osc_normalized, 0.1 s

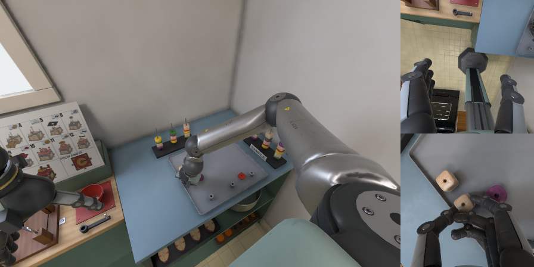R 542 -235 28, 36 -6 -93, -59 -79 -18, 0, tips 0 -26 145, 23 14 147, 0 -15 123, -23 -20 110. L 389 133 365, 0 0 -100, 0 -100 0, 126, tips 0 76 145, 23 -74 147, 0 -74 147, -23 -74 147. Base. Head -32 42. Camera 126 -45 729, 63 -39 -67, -53 -85 0

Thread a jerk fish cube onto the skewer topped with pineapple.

[0.006, -0.003, 0.041, 0.000, 0.000, 0.000, 1.00, 0.000, 0.000, 0.000, 0.000, 0.000, 0.000, 0.000, 0.000, 0.000, 0.000, 0.000, 0.000, 0.000, 0.000, 0.000, 0.000, 0.000, 0.000, -1.00, 0.000, 0.000, 0.000, 0.000, 0.000, 0.000, 0.000, 0.000, 0.000, 0.000, 0.000, 0.000, 0.000, 0.000, 0.000, 0.000, 0.000]
